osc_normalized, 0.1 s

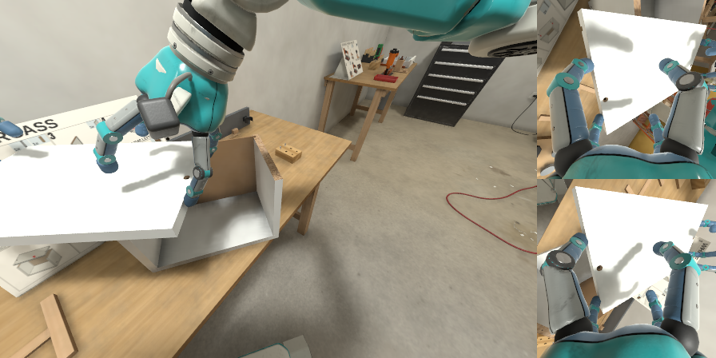R 375 61 293, 11 57 -81, 81 43 41, 109, tips 0 -68 122, 53 0 125, 0 54 125, -70 0 122. L 421 296 292, -11 -58 -80, 58 -70 42, 109, tips 0 61 123, 61 0 123, 0 -62 123, -62 0 123. Base. Head -15 42. Camera 157 -21 427, 72 -19 -67, -26 -97 0

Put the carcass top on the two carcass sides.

[0.078, -0.104, -0.006, 0.001, -0.002, 0.044, -0.53, 0.000, -0.007, 0.000, 0.000, 0.000, 0.000, 0.000, 0.000, 0.000, 0.000, 0.000, 0.000, 0.043, -0.096, 0.000, 0.000, 0.010, 0.044, -0.49, 0.000, 0.000, 0.000, 0.000, 0.000, 0.000, 0.000, 0.000, 0.000, 0.000, 0.000, 0.000, -0.003, -0.001, 0.003, 0.000, 0.000]
